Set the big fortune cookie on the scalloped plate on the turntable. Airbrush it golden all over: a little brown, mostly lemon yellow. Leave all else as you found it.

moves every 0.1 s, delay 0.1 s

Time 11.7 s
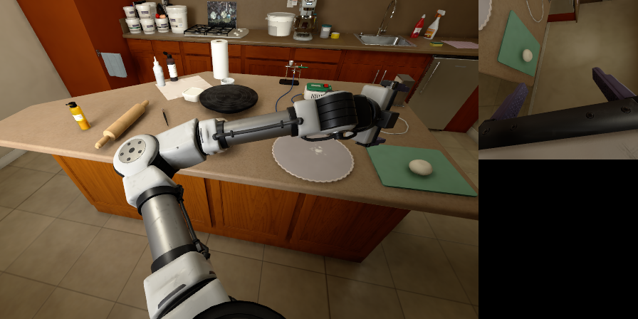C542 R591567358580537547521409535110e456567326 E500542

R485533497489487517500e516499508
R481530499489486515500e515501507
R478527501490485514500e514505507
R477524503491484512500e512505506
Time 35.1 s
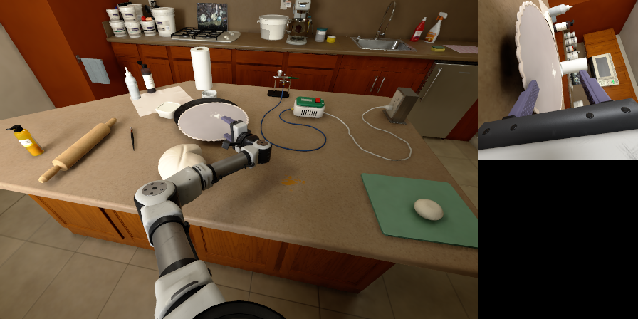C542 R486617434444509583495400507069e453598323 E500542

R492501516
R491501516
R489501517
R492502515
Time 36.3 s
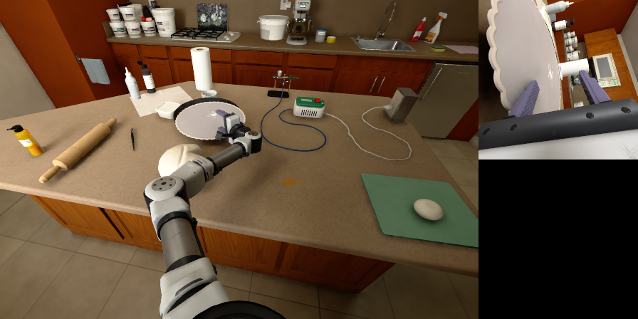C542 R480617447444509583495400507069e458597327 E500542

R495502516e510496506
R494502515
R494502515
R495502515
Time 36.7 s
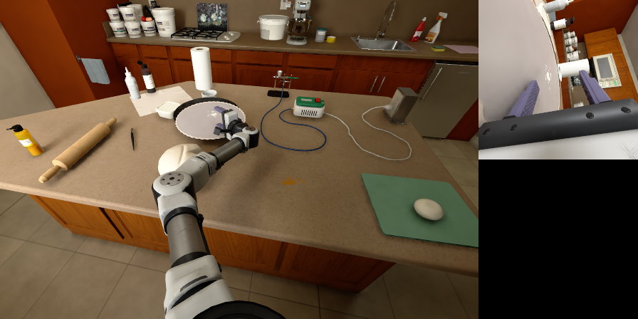C542 R478617453444509583495400508069e463596329 E500542

R495503516
R495503515
R496503510
hold
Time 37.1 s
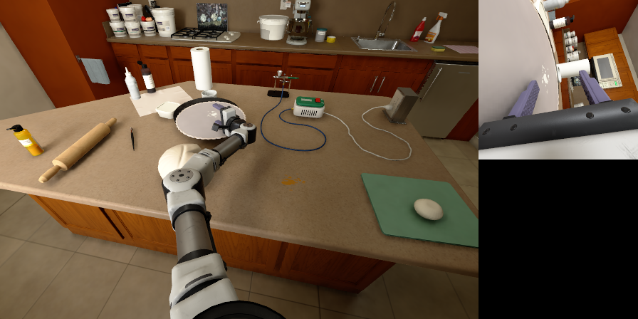C542 R476617459444509583495400508069e467595331 E500542

hold
R499502501501500500500
hold
R500497501501502500500
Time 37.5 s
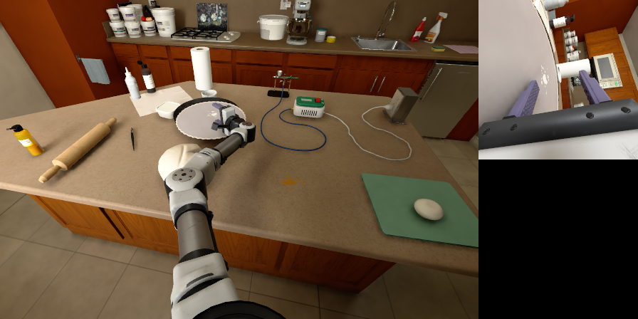C542 R475617459444509583495400508069e467595331 E500542

R501492498502503500500
R505492483502503500500
R510496466e469499486
R511499457500500501500
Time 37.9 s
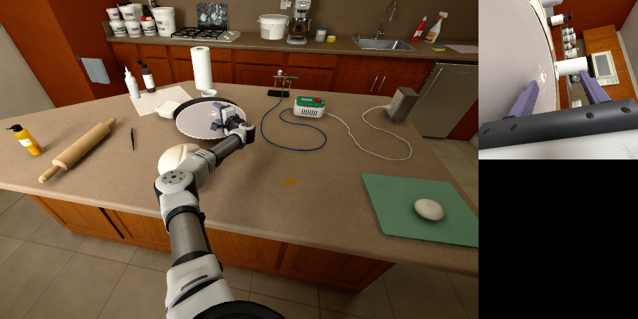C542 R477615454447508585495400506069e462595329 E500542

R511500457
R512501457
R512501457e480503486
R511501456e482502487
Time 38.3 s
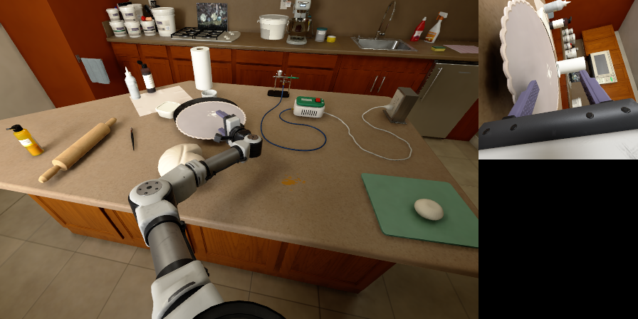C542 R482615434448508585495400506069e448597320 E500542

R510502459e485504488
R506506475e492505493
R502510493
R500512501
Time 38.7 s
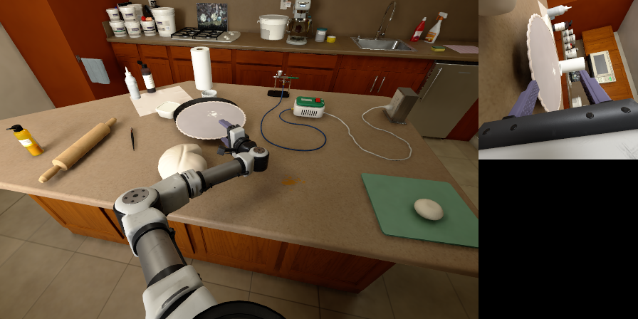C542 R485616423447508585495400506069e444598317 E500542

R499511503
R497506507
R495502512
R494500515
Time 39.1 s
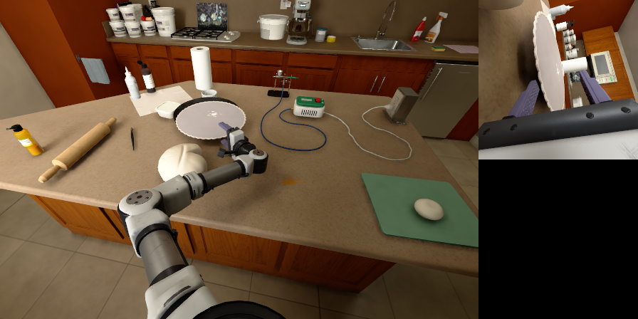C542 R484619426447508584495400506069e446600318 E500542

R494500516
R495499516
R494499516
R493499516
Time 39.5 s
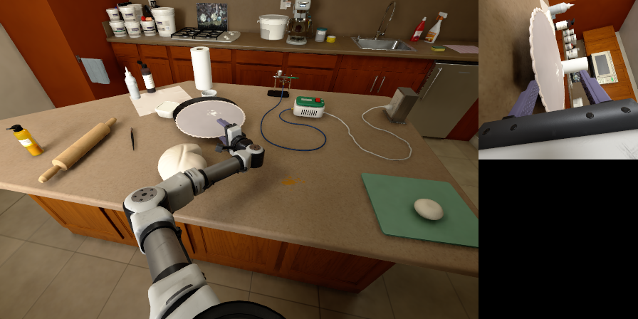C542 R482619432447508584495400507070e448599320 E500542

R493499516e506496505
R493499516e506495505
R493499516e506496505
R493499516
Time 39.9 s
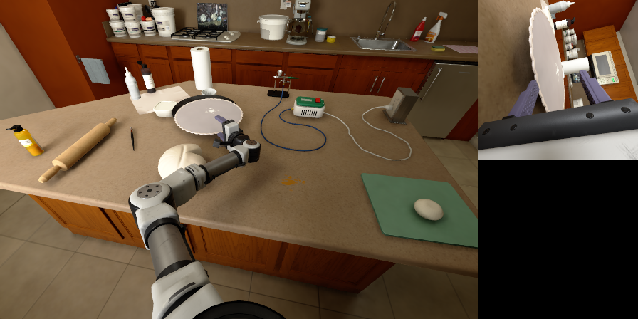C542 R479620438447508584495400507070e450598321 E500542

R494499516
R496499510
hold
hold
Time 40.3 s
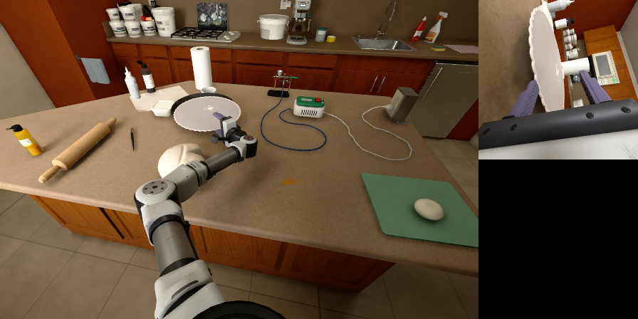C542 R477619443447508584495400507070e452598323 E500542

hold
R506503496500499500470
R511506492500498500460
R510511494
R504514499
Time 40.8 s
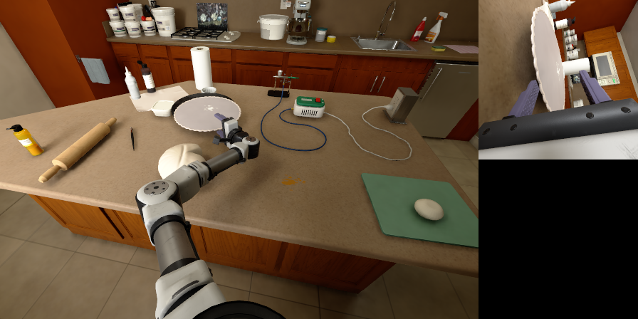C542 R480620442446508584495400507069e453599323 E500542

R500515502501500501500
R499514503
R497509507
R494504513
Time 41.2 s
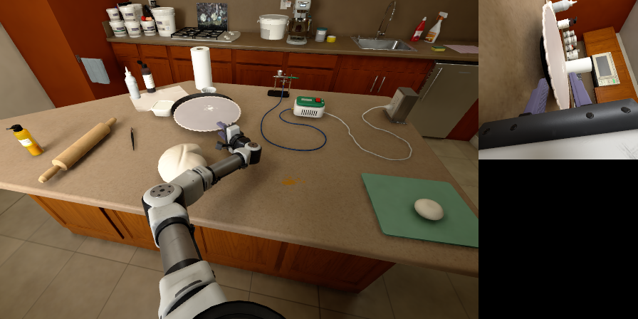C542 R480627442446507584496400506030e456602324 E500542

R493501516e509496506
R493500515500500500470e509495506
R496498509
R499497503
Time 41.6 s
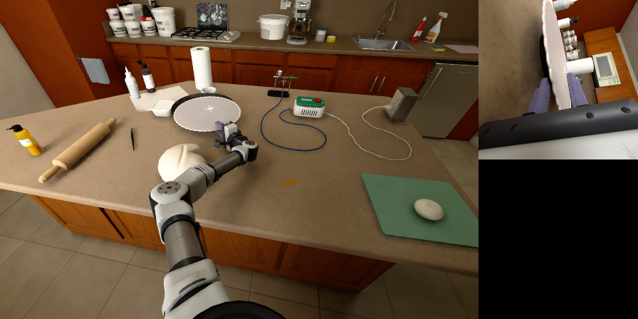C542 R477627448446507584496400506030e460601326 E500542

R500496500
R499496500
R499496500
R500496500
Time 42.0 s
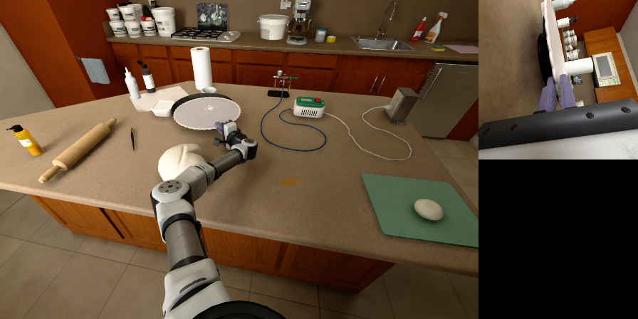C542 R477626449446506584497400505004e459600326 E500542

R500498500
R500498500
hold
hold
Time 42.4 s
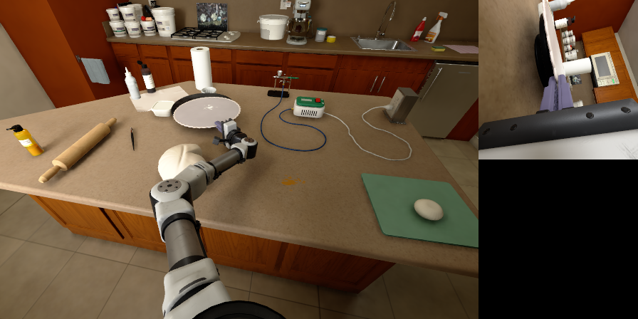C542 R477624449446506584497400505003e459600326 E500542

hold
R498500505
R496500510
R495500511500500498500
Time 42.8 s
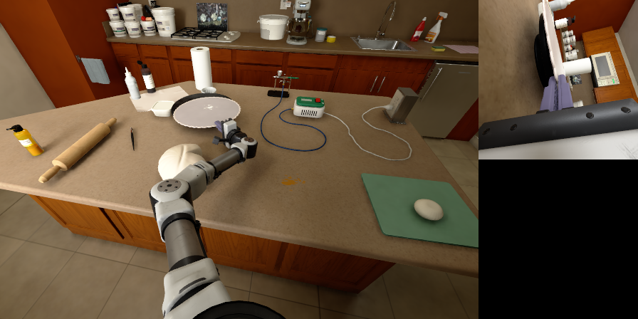C542 R477624450446506584497400505003e460600327 E500542

R494500511
R494500511
R496501510
R497501506499499498500
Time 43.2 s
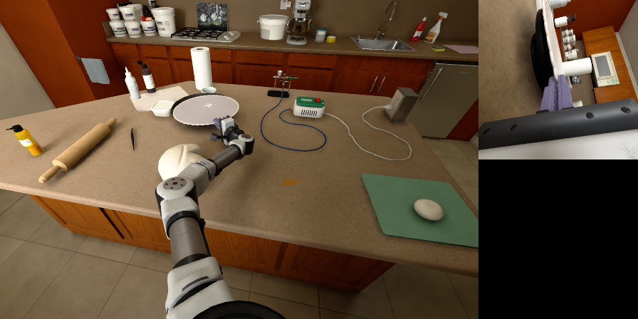C542 R475624455446506584497400505003e463600328 E500542

hold
hold
R499501499499499499500
R499501500
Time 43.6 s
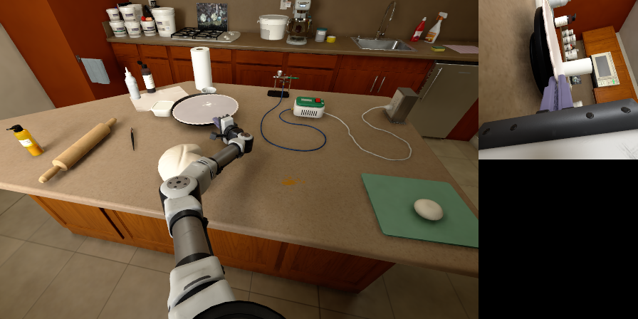C542 R474624456446506584496400505003e464600328 E500542

R497501504
R495501508
R494501509
R494501509
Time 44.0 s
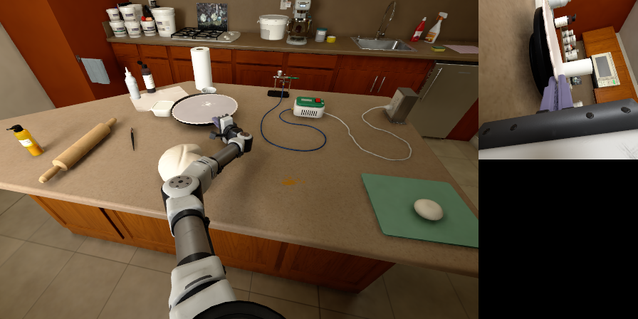C542 R473624458446506584497400505003e465600329 E500542

R495500509
R495500508
R494501508
R494501508499499498515
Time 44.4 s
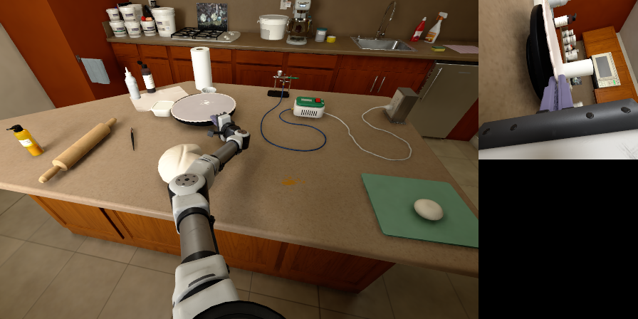C542 R471624462446506584497400505003e470599331 E500542

R496500506
R499499502498499498500
hold
R500499500497499497527
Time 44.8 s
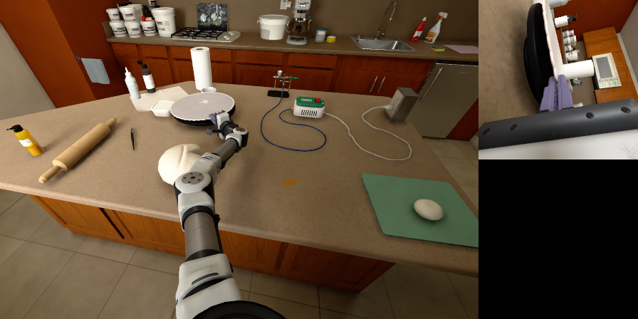C542 R470624464445508583496400506009e472599331 E500542

R499498501493500495500
R500501502489500493500
R500501502488500492500
R501500502488500492500
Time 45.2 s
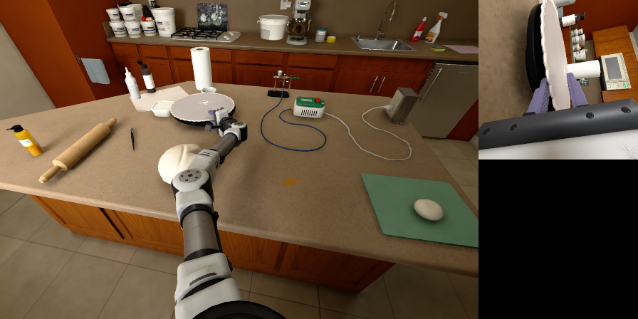C542 R469623464446518582490402515029e471597332 E500542

R500500501489500492500
R501499500490501492500
R502498494493501495500e492492499
R505498489497500498500e486495496
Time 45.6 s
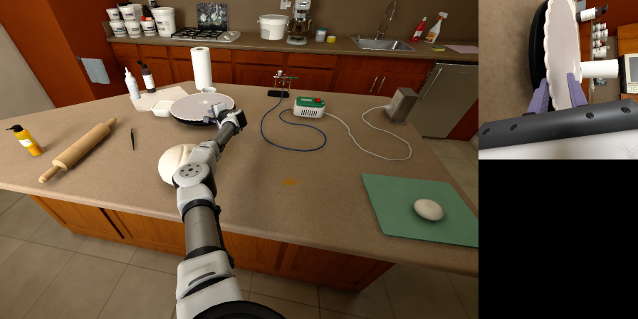C542 R469623465449539577478408532030e471592333 E500542

R505499486
R505499486
R504500486
R505500487
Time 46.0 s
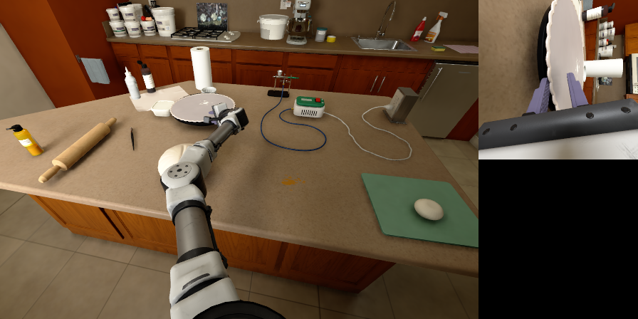C542 R471623459450540576477409533030e464592330 E500542

R504500492
hold
hold
hold
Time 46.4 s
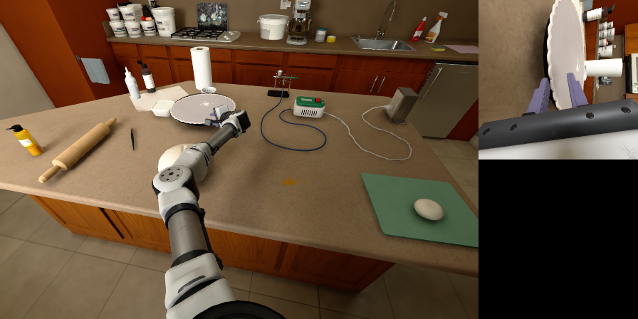C542 R472623456449540576477409533030e462592329 E500542

R503504500504500503520
R505509499507500505500
R507512499509501506500
R506511498509500506500
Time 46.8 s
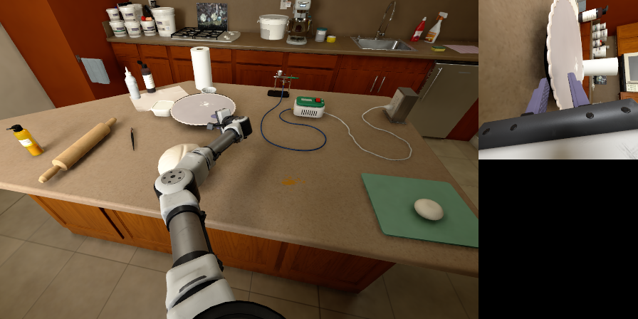C542 R474626456448531580483405526047e463596329 E500542

R505512498509500507500
R505510500508500506500
R500507505505500504500
R496502510
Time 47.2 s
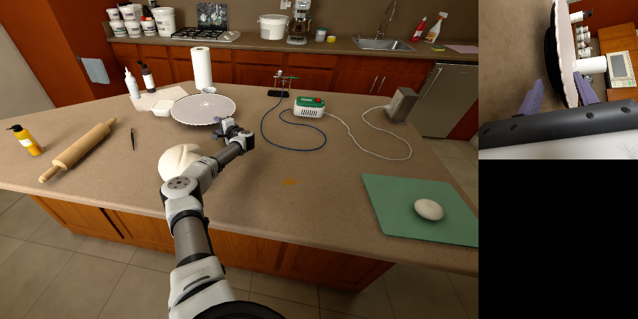C542 R476630456446518582491402515050e465601329 E500542

R496500508
hold
hold
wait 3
R499500502
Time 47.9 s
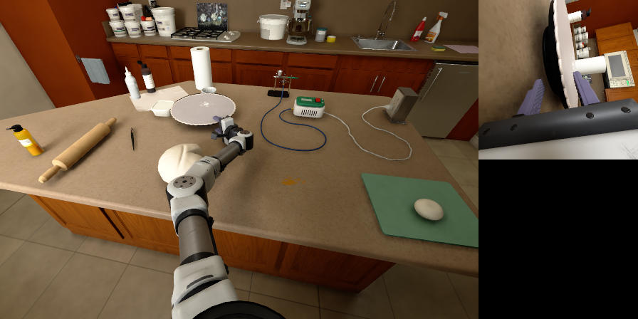C542 R475630458446517583491402515050e467600329 E500542

R498500504
R498500505
R498500505
R498500506
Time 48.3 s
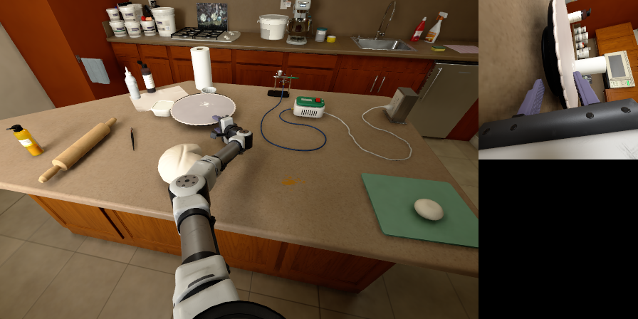C542 R474630460446517582491402515050e469600330 E500542

R498500505501500499500
R497500505
R498500505
R498500505
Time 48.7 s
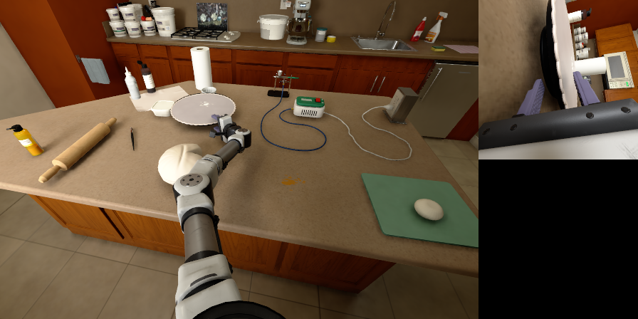C542 R473630462446517583490401514050e472600331 E500542

R498500505
R498500505
R498500505
R497500505
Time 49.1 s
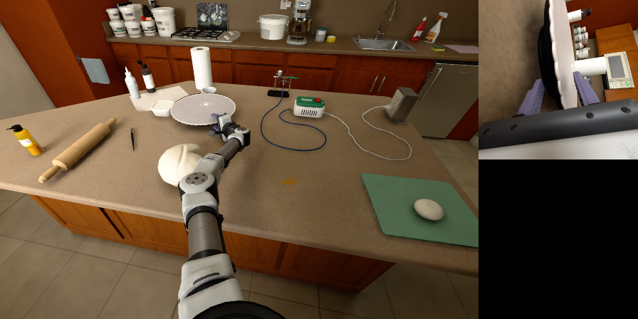C542 R472630464446517583490401514050e474600332 E500542

R498500505
hold
hold
hold
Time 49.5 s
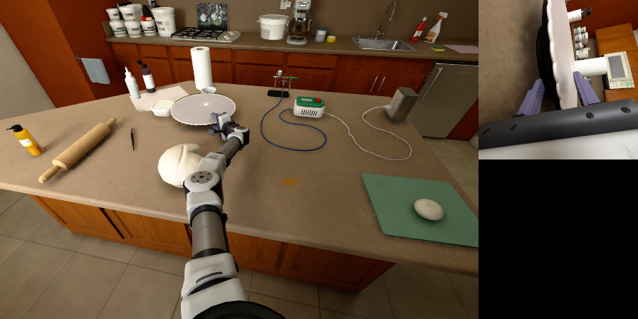C542 R472630466446517583490401514050e477600333 E500542

R499500500
hold
hold
R500500500500500500496
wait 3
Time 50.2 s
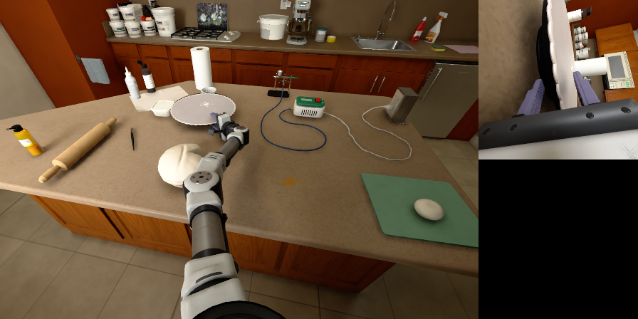C542 R472630466446517583490401514049e477600333 E500542

R500500500500500500496
hold
R500500500500500500496
hold
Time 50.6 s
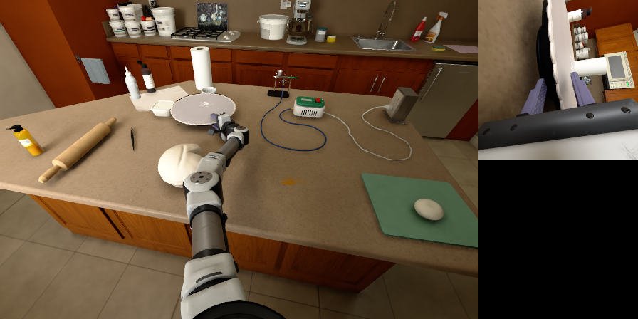C542 R472630466446517583490401514038e477600333 E500542

R500500500500500500496
hold
R500500500500500500496
hold
